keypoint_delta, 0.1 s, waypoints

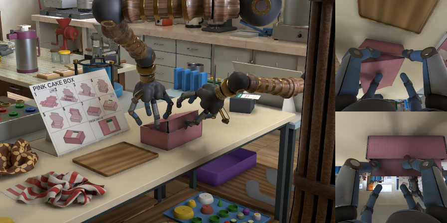R 96 603 1983, -62 57 53, -77 -58 -28, 89, tips 0 -54 179, 56 0 179, 0 55 179, -55 0 179. L -62 620 1932, 9 97 23, -95 15 -27, 89, tips 0 55 179, 55 0 179, -1 -54 178, -55 0 179. Base. Camera 734, 0 29 96, 100 0 0

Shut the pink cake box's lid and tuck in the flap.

R525485484497498499503504501t500501500i499500500m500500500r501500500 L513504512481492485478518466t500500500i500500500m505500500r500500500 B500499500
